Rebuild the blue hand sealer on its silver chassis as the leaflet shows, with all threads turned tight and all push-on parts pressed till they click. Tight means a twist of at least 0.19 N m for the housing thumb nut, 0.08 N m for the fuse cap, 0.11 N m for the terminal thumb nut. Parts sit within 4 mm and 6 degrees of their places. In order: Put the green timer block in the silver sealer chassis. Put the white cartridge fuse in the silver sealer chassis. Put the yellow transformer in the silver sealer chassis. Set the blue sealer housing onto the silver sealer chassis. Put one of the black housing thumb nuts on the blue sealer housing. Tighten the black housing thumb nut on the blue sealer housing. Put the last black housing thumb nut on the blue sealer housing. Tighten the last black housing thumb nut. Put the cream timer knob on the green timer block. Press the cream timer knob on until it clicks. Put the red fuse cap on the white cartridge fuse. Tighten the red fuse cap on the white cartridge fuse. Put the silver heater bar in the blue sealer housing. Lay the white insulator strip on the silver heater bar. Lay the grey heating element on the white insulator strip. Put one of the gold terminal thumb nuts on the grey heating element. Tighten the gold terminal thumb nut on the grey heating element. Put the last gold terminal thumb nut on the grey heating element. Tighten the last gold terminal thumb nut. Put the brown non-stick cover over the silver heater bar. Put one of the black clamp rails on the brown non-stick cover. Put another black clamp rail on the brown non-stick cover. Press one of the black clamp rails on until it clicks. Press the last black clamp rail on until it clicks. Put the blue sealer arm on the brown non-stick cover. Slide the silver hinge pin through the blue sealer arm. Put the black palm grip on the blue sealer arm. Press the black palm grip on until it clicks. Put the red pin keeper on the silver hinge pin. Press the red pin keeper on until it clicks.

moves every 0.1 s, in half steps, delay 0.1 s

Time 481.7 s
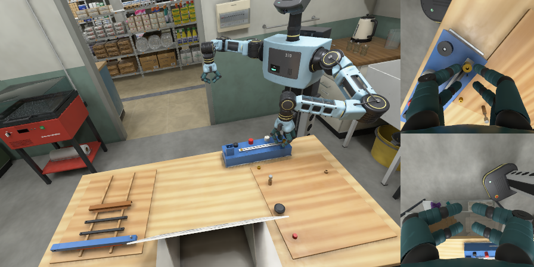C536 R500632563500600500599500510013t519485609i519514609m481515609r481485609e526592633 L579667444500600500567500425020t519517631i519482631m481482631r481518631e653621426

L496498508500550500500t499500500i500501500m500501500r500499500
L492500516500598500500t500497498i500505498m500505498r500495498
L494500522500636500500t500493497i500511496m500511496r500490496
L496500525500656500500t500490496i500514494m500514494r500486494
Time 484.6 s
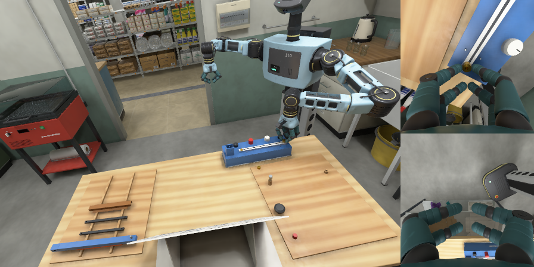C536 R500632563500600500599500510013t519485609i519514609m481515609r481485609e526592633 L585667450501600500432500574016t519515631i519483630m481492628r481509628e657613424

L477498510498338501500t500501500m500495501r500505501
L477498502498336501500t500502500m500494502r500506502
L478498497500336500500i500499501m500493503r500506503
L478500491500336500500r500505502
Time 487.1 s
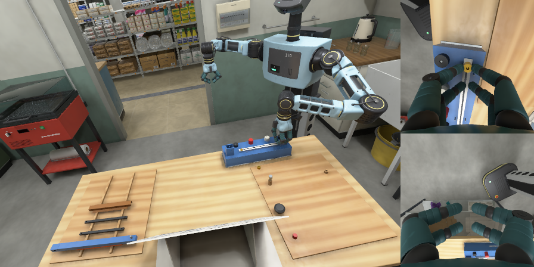C536 R500632563500600500599500510013t519485609i519514609m481515609r481485609e526592633 L578667446500600500512500401010t519514630i519487630m481492628r481507628e651621426

L514498522500666500500t500491497
L518498521500666500500m500507497
L522498516500666500500
L524498512500666500500
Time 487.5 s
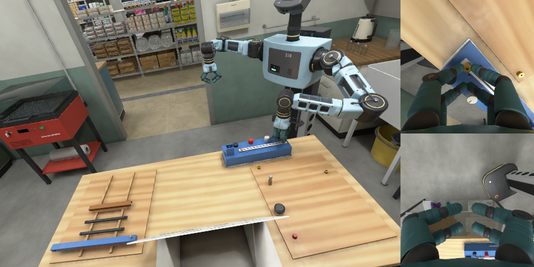C536 R500632563500600500599500510013t519485609i519514609m481515609r481485609e526592633 L579667450500600500431500428010t519513630i519488630m481494627r481506628e651619425

L526498505500666500500
L527498500502666499500
L526498495502666499500
L524498489500666500500
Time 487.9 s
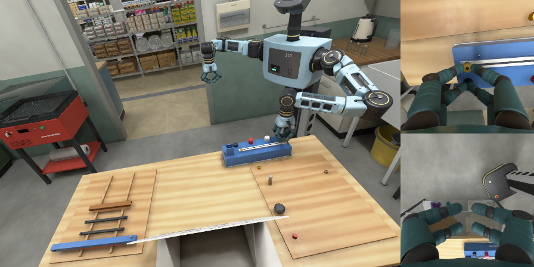C536 R500632563500600500599500510013t519485609i519514609m481515609r481485609e526592633 L583667452500600500400500508010t519513630i519487630m481494627r481506628e654616424

L521498484501664502500
L518498481501658502500
L512498486500616500500
L508498491500568500500
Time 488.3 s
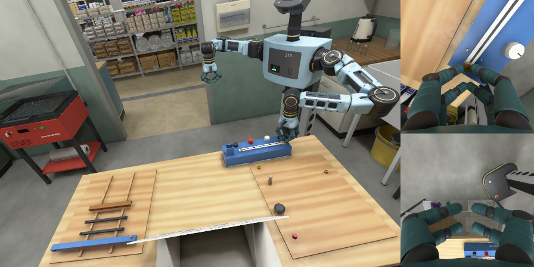C536 R500632563500600500599500510013t519485609i519514609m481515609r481485609e526592633 L586667450501600500443500582010t519513630i519487630m481494627r481506628e658612424

hold
hold
hold
hold
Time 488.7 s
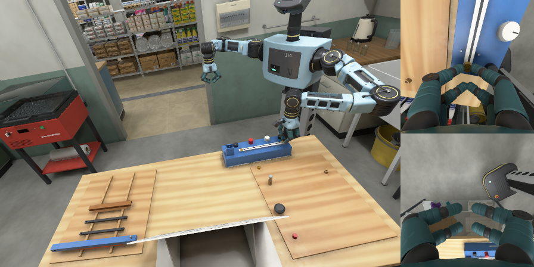C536 R500632563500600500599500510013t519485609i519514609m481515609r481485609e526592633 L587667448501600500469500595010t519513630i519487630m481494627r481506628e659611424

L501498502500494500500t500494498i500512496m500506498r500495498
L500498503500482500500t500498499i500504498m500502499r500498499
L497498510500442500500t500501500i500499500m500499500r500501500e492504499
L492500516500398500500t500503500i500497500m500497500r500503500e482506499
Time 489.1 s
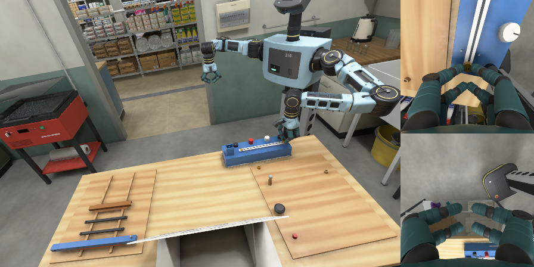C536 R500632563500600500599500510013t519485609i519514609m481515609r481485609e526592633 L587667448501600500465500594011t519514631i519487631m481493628r481506628e659611424

L486500518498362501500t500503500i500497500m500497500r500503500
L482500516500344500500
L480500513500338500500t500501500
L479500508500338500500i500499500m500496501r500504501
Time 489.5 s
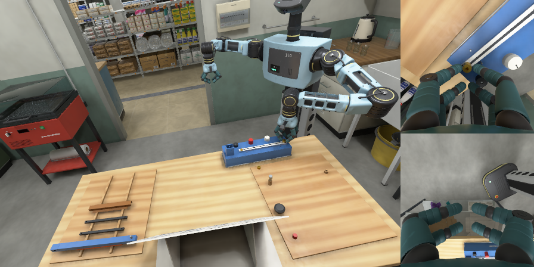C536 R500632563500600500599500510013t519485609i519514609m481515609r481485609e526592633 L584667451501600501413500549018t519517631i519484631m481490628r481509628e656613424

L477498502500338500500t500501500i500499500m500494502r500506502
L478500497500336500500i500498500m500493502r500507502
L478500491500336500500m500494502r500506502
L482500486499336498500
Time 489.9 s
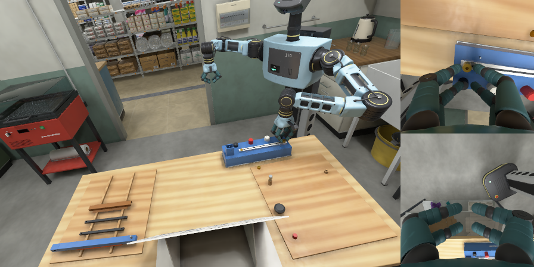C536 R500632563500600500599500510013t519485609i519514609m481515609r481485609e526592633 L580667451500600501407500464020t519518631i519482631m481485630r481515630e653616424

L484498482500338500500
L489498478500338500500
L493498478500336500500
L499500476500336500500
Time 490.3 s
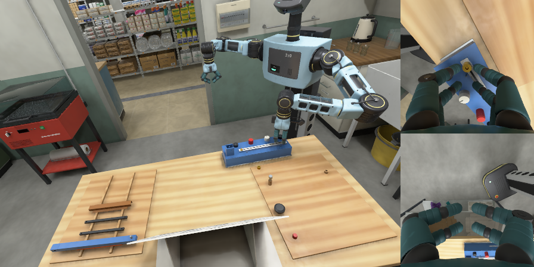C536 R500632563500600500599500510013t519485609i519514609m481515609r481485609e526592633 L578667448500600501468501405021t519518631i519481631m481482631r481518631e651619425

L505500476500336500500
L510500477499344498500r500501500
L510500483499386498500
L507500490500434500500
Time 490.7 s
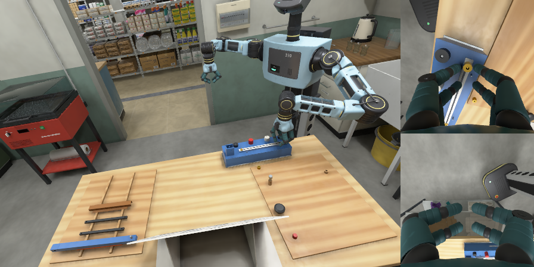C536 R500632563500600500599500510013t519485609i519514609m481515609r481485609e526592633 L578667445500600500551501414021t519518631i519481631m481482631r481518631e652621426

L505500496500472500500
hold
hold
L501498502
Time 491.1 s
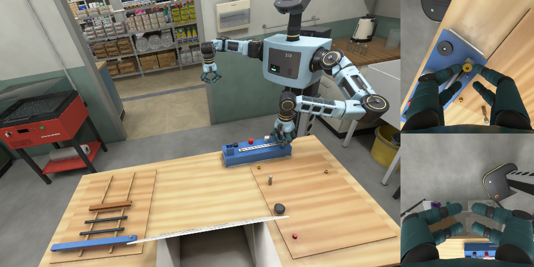C536 R500632563500600500599500510013t519485609i519514609m481515609r481485609e526592633 L579667444500600500567500426021t519518631i519481631m481482631r481519631e653621426

hold
Lt500496500i500504500m500504500r500496500
hold
L501500502500510500500t500496500i500504500
L496500508498550501500t499500500i500501500m500501500r500499500
L494500515498598501500t500497499i500505498m500505498r500495498
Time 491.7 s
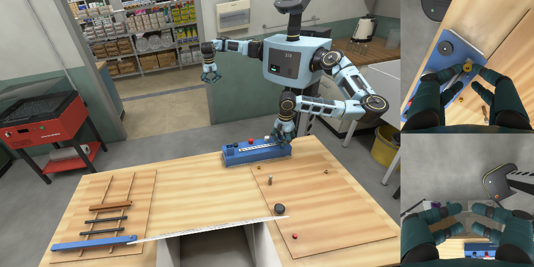C536 R500632563500600500599500510013t519485609i519514609m481515609r481485609e526592633 L579667444500600500566500425015t519515631i519485631m481485631r481515631e653621426

L494500522498636501500t500493497i500512496m500511496r500489496
L496500525500656500500t500490496i500514494m500514494r500486494
L502498526500662500500m500510496r500490496
L508498527500666500500t500490497i500514494m500507497r500493497
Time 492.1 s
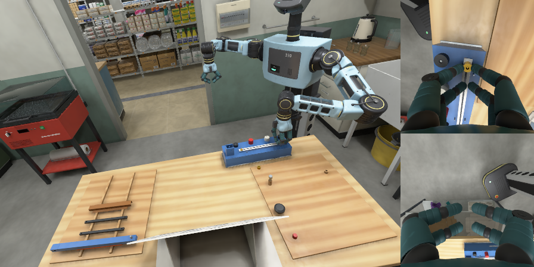C536 R500632563500600500599500510013t519485609i519514609m481515609r481485609e526592633 L577667446499600500513500401010t519514630i519487630m481494628r481507628e651621426

L514498525500666500500
L518498521500666500500
L522498516500666500500
L526498511500666500500
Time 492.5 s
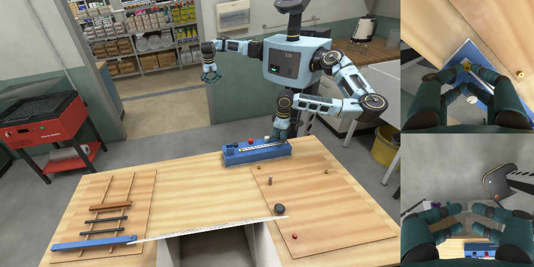C536 R500632563500600500599500510013t519485609i519514609m481515609r481485609e526592633 L579667450500600500431500428010t519513630i519487630m481494627r481506627e651619425

L526498505500666500500
L527500500500666500500
L528500494500664500500
L526498488500664500500
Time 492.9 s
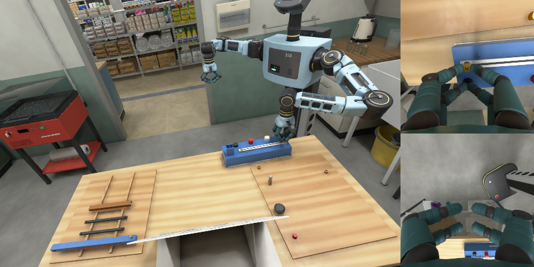C536 R500632563500600500599500510013t519485609i519514609m481515609r481485609e526592633 L582667452500600500400500508010t519512630i519487630m481494627r481506628e654616424

L522498483500666500500
L518498481500658500500
L511500484500616500500
L506498491500568500500
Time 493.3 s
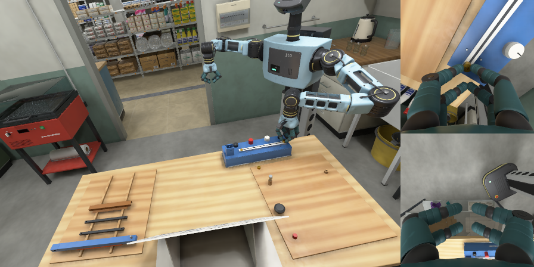C536 R500632563500600500599500510013t519485609i519514609m481515609r481485609e526592633 L586667450500600500443500582010t519512630i519487630m481494627r481506628e658612424

L502498496
hold
hold
hold
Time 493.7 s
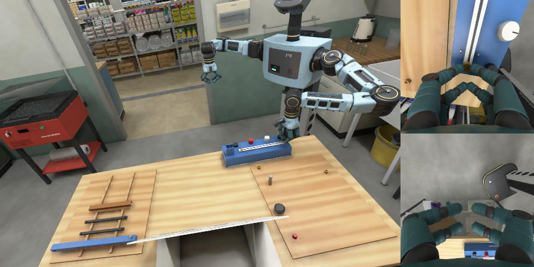C536 R500632563500600500599500510013t519485609i519514609m481515609r481485609e526592633 L587667448501600500469500595010t519512630i519487630m481494627r481506628e659611424

L501500502500494500500t500494497i501511495m500505498r500495498
L500500503500482500500t500498499i500504498m500502499r500498499e496496498
L496498508500440500500t500501500i500499500m500499500r500501500
L491498514500396500500t500503500i500497500m500497500r500503500
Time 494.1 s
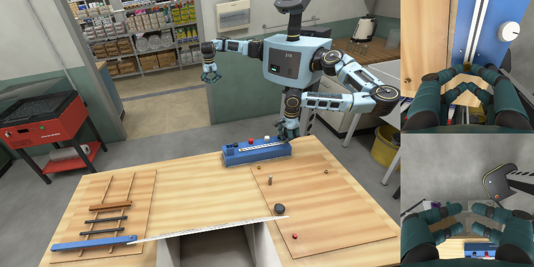C536 R500632563500600500599500510013t519485609i519514609m481515609r481485609e526592633 L587667449501600500467500594011t519513630i519486630m481494628r481507628e659611424

L486500518500362500500t500503500i500496500m500496500r500504500
L483500518500346500500r500503500
L480500513500340500500
L479498508500338500500t500501500m500495501r500504501
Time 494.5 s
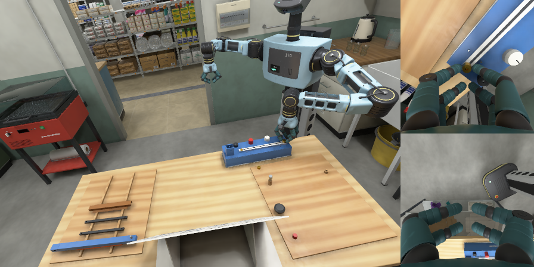C536 R500632563500600500599500510013t519485609i519514609m481515609r481485609e526592633 L585667451501600501418500558018t519516631i519483630m481490628r481510628e656613424

L477500502500338500500t500502500m500494502r500506502
L478500497500336500500i500500501m500494503r500506503
L478500491500336500500m500495502r500505502
L482500486500336500500
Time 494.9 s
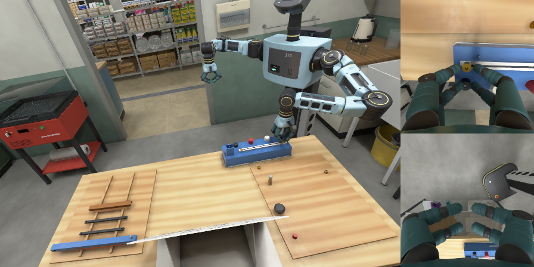C536 R500632563500600500599500510013t519485609i519514609m481515609r481485609e526592633 L581667451500600501403500475020t519518631i519482631m481485629r481515630e653617425

L484500482500338500500m500498501
L489498478499338498500e491508502
L493498478499338498500
L498498477499346498500
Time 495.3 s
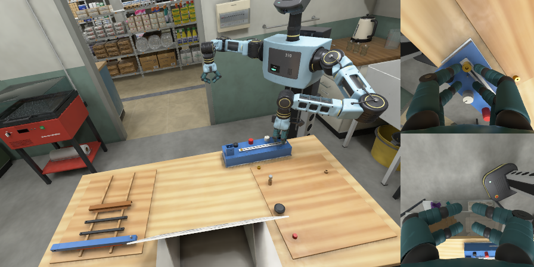C536 R500632563500600500599500510013t519485609i519514609m481515609r481485609e526592633 L578667449500600501457501410021t519519631i519482631m481482631r481518631e651620425

L501500482498386501500
L503500490498432501500
hold
hold
